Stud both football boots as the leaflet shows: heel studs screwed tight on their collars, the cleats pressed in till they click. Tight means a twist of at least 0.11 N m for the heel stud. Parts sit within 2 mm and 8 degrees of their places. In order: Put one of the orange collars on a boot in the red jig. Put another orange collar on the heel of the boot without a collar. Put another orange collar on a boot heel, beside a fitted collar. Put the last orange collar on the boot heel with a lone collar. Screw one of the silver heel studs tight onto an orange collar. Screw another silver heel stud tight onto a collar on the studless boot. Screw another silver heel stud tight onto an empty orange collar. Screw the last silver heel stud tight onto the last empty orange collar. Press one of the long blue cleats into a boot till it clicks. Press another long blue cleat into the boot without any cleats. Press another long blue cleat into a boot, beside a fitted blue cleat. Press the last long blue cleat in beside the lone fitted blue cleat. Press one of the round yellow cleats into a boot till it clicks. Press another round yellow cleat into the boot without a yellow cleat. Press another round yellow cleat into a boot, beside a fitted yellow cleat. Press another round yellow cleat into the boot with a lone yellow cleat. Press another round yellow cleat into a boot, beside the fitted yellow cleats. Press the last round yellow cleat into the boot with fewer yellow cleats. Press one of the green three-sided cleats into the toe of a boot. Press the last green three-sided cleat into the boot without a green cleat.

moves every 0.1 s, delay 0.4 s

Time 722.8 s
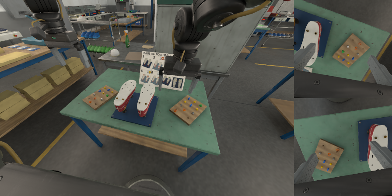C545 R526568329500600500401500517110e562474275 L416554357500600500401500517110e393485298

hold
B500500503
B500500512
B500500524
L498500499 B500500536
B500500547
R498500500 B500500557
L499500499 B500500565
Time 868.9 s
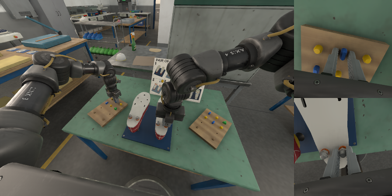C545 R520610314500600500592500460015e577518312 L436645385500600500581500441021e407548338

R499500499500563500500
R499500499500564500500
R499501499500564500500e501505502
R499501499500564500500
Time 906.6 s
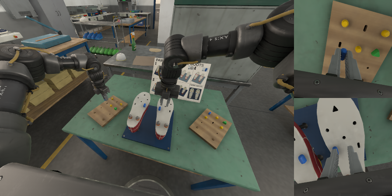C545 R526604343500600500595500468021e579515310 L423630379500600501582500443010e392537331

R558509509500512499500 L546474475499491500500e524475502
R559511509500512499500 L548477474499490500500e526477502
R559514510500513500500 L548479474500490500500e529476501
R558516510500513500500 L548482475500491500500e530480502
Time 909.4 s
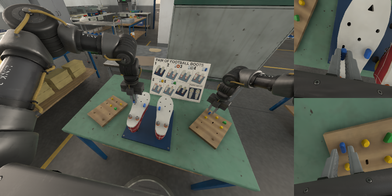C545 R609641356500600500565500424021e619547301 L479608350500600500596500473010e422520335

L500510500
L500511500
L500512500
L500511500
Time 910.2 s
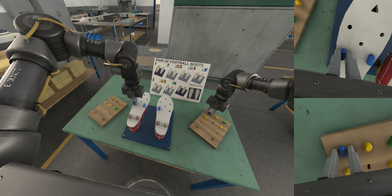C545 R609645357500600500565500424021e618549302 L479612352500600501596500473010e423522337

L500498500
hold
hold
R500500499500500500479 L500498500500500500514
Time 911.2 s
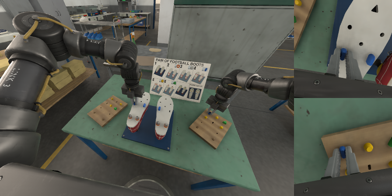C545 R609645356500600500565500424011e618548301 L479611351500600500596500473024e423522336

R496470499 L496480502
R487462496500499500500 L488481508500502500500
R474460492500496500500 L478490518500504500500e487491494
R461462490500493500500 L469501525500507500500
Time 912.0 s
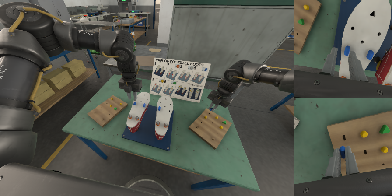C545 R602629355500600501567501426011e619537299 L473604356500600500595500469024e417517333

R447477485500486500500e474472507 L472524523501510501500
R446479485499486500500 L473528521501510501500
R446481486499485501500 L476531520500509500500
R446483486499486501500 L480534517500508500500
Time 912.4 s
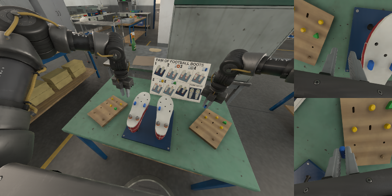C545 R583617350500600500577500437011e613527300 L461609366501600500591499458024e412521333

R446484485500486500500 L485536514500507500500e497527507
R446486485500487500500 L489534510501505500500e495529506
R447488486500489500500 L492531506
R452493487499491501500 L495524503
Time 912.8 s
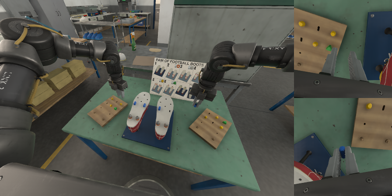C545 R563609344500600500588500453011e603520304 L451620374500600500584500447024e409528335

R458496488500493501500 L498518501
R468499491500495500500 L500512500
R477500494e481497504 L501507500
R485501496e487497502
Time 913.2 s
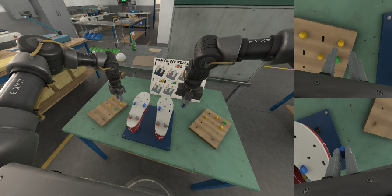C545 R542604339501600500594500467011e590516308 L447633378500600500581500442024e409538337

R491501497
R496501498500500501500
hold
R500500500
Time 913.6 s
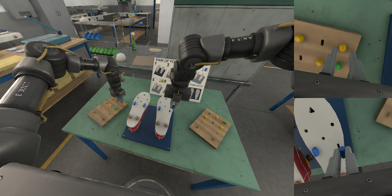C545 R530604336501600500596499473011e582515310 L447638378500600500581500442024e409540338

L500500500
hold
R500501500 L500501500
R501506502 L500505500
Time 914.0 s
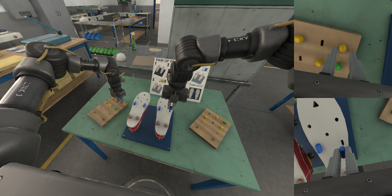C545 R529604335500600500596500473011e582515310 L447638378500600500581500442024e409540338

R501510504 L500510500
R501513504 L500513500
R501513503 L500512501
R500511501 L500510500
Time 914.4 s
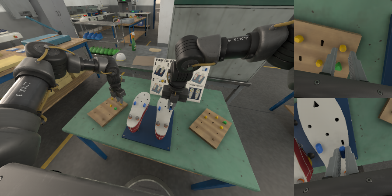C545 R529604335500600500596500473011e582516310 L447638378500600500581500442024e409541338

R500509500 L500508500
R500509499 L500505500
R500510500 L500504500
R499511500
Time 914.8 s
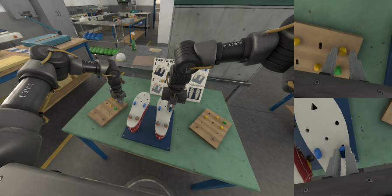C545 R529609337500600500596500473011e581519311 L447643378500600500581500442024e410544338

R499511500
R499512500
hold
R499508500
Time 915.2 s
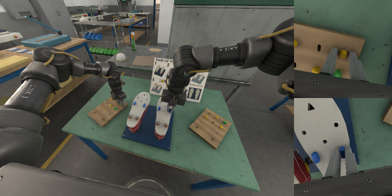C545 R529612337500600500596500473011e581521312 L447645378500600500581500442024e410545339

R499504500
R499501500
R499499500
R499498500
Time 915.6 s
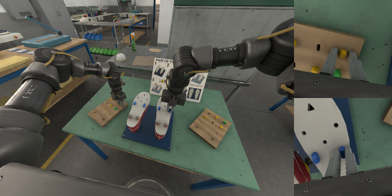C545 R529612337500600501596500473011e581521313 L447645378500600500581500442024e410545340

hold
hold
R500500500
hold
hold
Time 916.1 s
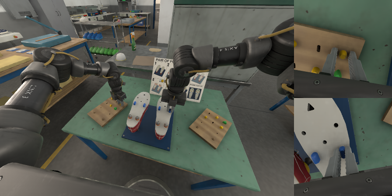C545 R529612337500600500596500473011e581521312 L447645378500600500581500442024e409545339

hold
R500500500500500500514 L500500500500500500475
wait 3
R500497499 L500497500
R500490499 L500492500
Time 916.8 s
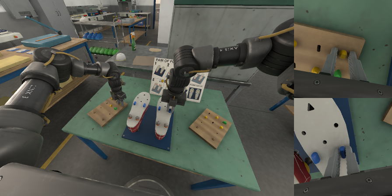C545 R529612337500600500596500473025e581521312 L447645378500600500581500442015e410545339

R502483500 L500483499
R510479502500502500500 L501473499
R522483503500504500500 L504463498
R538494506500507500500 L510456495499498500500
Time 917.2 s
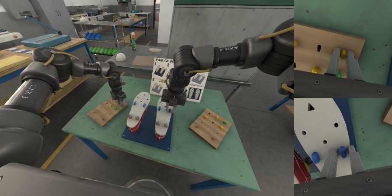C545 R529610337500600500596500473025e582520312 L447644378500600500581500442014e409544339

R549507507500510500500 L517453490499495500500
R555516508500513500500 L524452487500492500500
R555520508500515500500 L529455484500491501500
R553521508500516500500e534515490 L533459483499489501500e519471495
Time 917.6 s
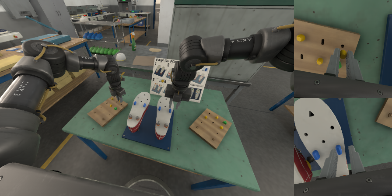C545 R537604338500600500595500468025e588517309 L448631377500600500582500442014e409537337

R551523508500516500500e531515489 L536465481499489500500e524469495
R551523508500516500500 L539470479500488500500e525473495
R552525508500516499500 L542475477500489500500e527477496
R551527508500516499500 L543482476499490500500e530480496
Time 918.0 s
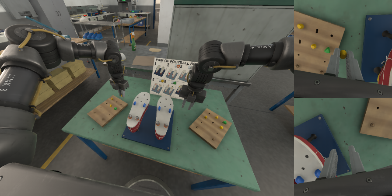C545 R557611341500600500587500451025e603522305 L458613372500600500588500453014e412526335

R548528508500514500500 L541490478499492500500e529486497
R546528507500512500500 L535497480500494500500
R541527506501509500500 L529501484500496499500
R534525505501506499500 L521504488500497499500
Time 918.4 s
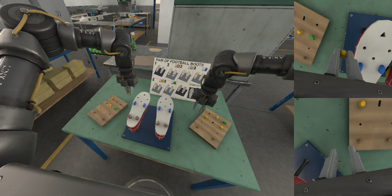C545 R577621344500600500575500434025e614529301 L474604363500600500594500466014e423516334

R526522504 L513504492
R517518503 L508503496
R509513502500501500500 L504501498
R504508501
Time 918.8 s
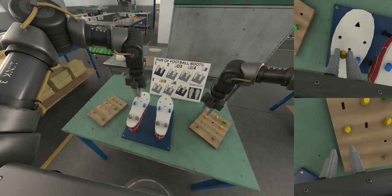C545 R593631346500600500565500424025e620537298 L485603357500600500596500473014e431515334

R502504500
R500502500
hold
hold
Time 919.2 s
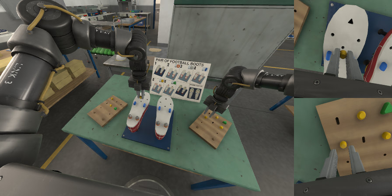C545 R598637347500600500564500423025e622541298 L488604355500600500596500473014e433516334

hold
R500505500 L500505500
R500510500 L500511500
R500514500 L500514499
R500512500 L500513500
R500510499 L500511500
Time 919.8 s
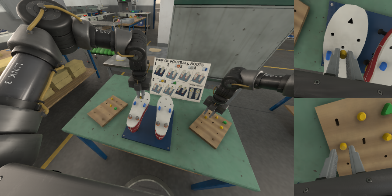C545 R598638347500600500564500423025e622541298 L488604356500600500596500473014e433516334

R500508499 L500509500
R500505500 L500509499
R500504500 L500510500
L500511500
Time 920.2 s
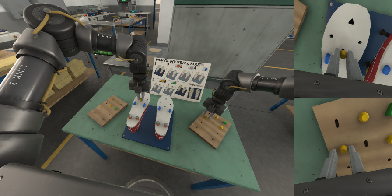C545 R598642347500600500564500423025e621544298 L488609355500600500596500473014e433519335

L500511500
L500512500
L500511500
L500508500
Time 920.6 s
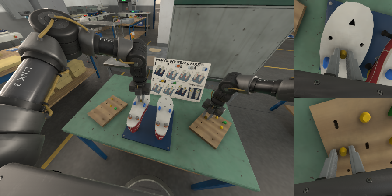C545 R598644348500600500564500423025e621546299 L488612356500600500596500473014e433521336

L500504500
L500501500
L500499500
L500498500
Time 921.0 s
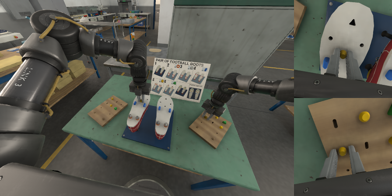C545 R598645348500600500564500423025e621546300 L488612356500600501596500473014e433521337

hold
hold
R500500500500500500475 L500498500500500500511
hold
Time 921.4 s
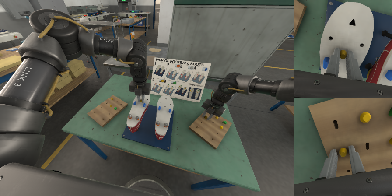C545 R598644347500600500564500423025e621546299 L488612355500600500596500473014e433521336

hold
hold
hold
hold
R500496500 L500497500
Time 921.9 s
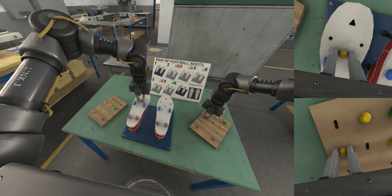C545 R598645347500600500564500423014e621546299 L488611355500600500596500473025e433521336

R500489500 L500491500
R498479500 L496484501500501500500
R496468499 L489479503
R486459499500498500500e496472498 L475482507500503500500e481485493
R473455499500495500500e489468501 L460491512500504500500
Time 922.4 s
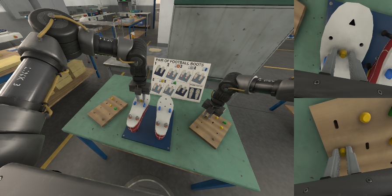C545 R598643347500600500564500424014e621545298 L488610355500600500596500473025e433520335

R460456499500491500500 L450501514500507500500
R453460499499489500500 L446508516500508500500
R449465499499486500500 L447511517500509500500
R447469498500485500500 L449514517500509500500
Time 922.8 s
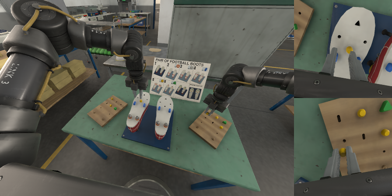C545 R593629347500600500566500425014e620535298 L479604358500600500595500470025e425515333

R445472498500484500500 L451518516500509500500
R444475498500484500500 L451521515500509501500e472510496
R441478498499484500500e459480513 L452525514500510501500e474513497
R440481498500484500500e453475510 L454528514500509500500e473522499
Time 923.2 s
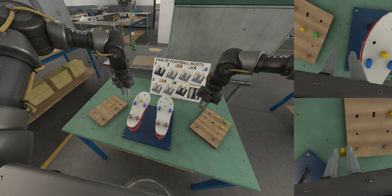C545 R574615347500600500578500438014e611526301 L460607365501600500591499459025e411517332

R441485498500485500500e452478509 L458533513500508500500e475528500
R443489498500487501500e455486508 L464536511501507500500e479531502
R447494498499489501500 L472537509501505501500e484532502
R455498499500492501500 L482535506500503500500
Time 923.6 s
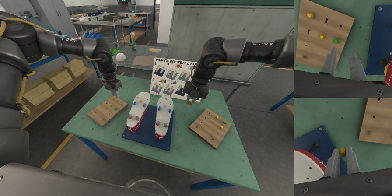C545 R552606346501600500590500456014e595518306 L441617370500600500585500448025e400524331

R465501499500494500500 L490529503500501500500
R475502499 L495522501
R484502499 L498515500
R491501499 L500508500
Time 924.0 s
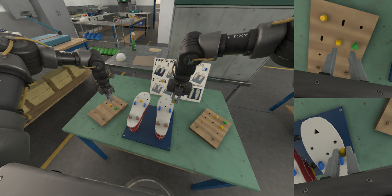C545 R532603346500600500595500470014e579514310 L430630374500600500581500442025e394535331

R495501499 L500504500
hold
hold
hold
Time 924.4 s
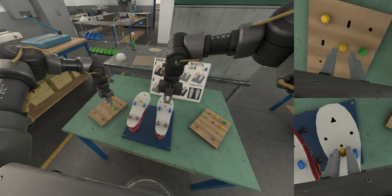C545 R524604345500600500596499473014e572515311 L428637374500600500581500442025e394540332

R500505500 L500505499
R501510500 L500510499
R501514501 L500513500
R500513501 L501512501
R500511500 L500511500
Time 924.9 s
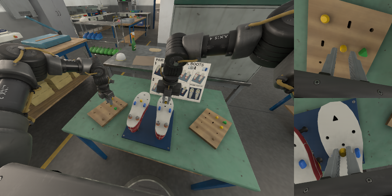C545 R523604345500600500596500473014e572515311 L428638374500600500581500442025e393540332

R500509499 L500508500
R500509499 L500505500
R500510500 L500503500
R500510500 L500502499
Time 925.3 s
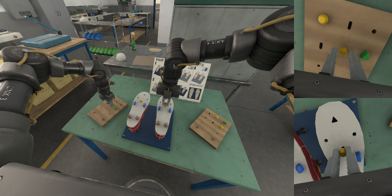C545 R524609346500600500596500473014e572518313 L428642374500600500581500442025e394543333

R500511500
R499512500 L500501500
hold
R500508500
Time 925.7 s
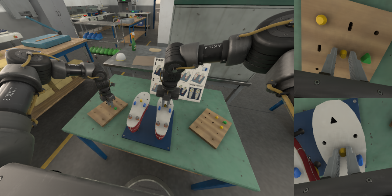C545 R524612346500600500596500473014e572520314 L428644375500600500581500442025e394544333

R500504500
R500501500
R499499500
R499498500
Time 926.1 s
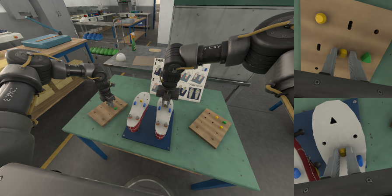C545 R524612346501600501596500472014e572520314 L428644375500600500581500442025e394545334

hold
hold
R500500500
hold
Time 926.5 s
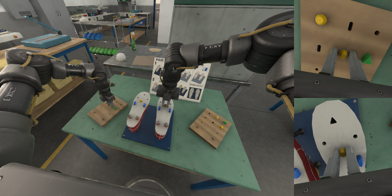C545 R524611345501600500596499473014e572520313 L428644374500600500581500442025e394544333

hold
hold
R500500500500500500511 L500500500500500500475
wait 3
R500497500 L500497500
R500490499 L500491500
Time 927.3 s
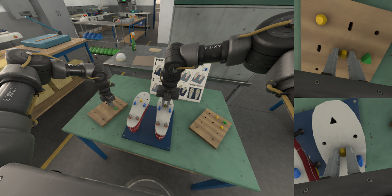C545 R524611346500600500596500473017e572520314 L428644374500600500581500442014e394544333

R502482499 L501482500
R508475499500501500500 L503470499
R520476500500503500500 L508460498
R537486500500505500500 L519453496500498500500
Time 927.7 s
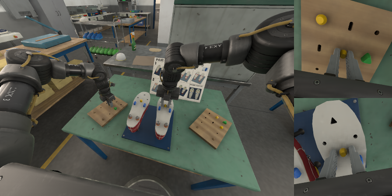C545 R524610346500600500596500473025e572519313 L428643374500600500581500442014e394544333

R551498501500507500500 L531452493500495501500
R558507501500509500500 L540455492500493501500
R558512501500510501500 L545459490499493500500
R556515501500511500500e542509488 L548464490499492500500e532474503
